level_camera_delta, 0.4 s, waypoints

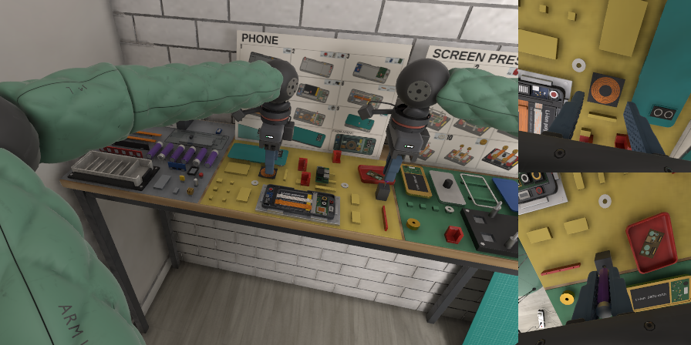R 307 414 538, 0 100 0, 22 0 98, 13. L 44 446 614, 0 100 0, 21 0 98, 51. Camera 488, 2 62 79, 100 -3 0

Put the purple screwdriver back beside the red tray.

R500511500500500500487 L500500500
